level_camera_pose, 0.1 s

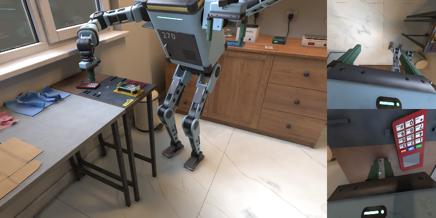R -446 512 1200, 0 100 0, -32 0 -95, 15. L 214 194 790, 0 100 0, -76 0 65, 110. Base. Camera 1288, -1 52 85, 100 3 0
R389628550500600500468500405015 L554549448500600500424500565110 B500500500

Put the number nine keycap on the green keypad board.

R389628550500600500468500405012
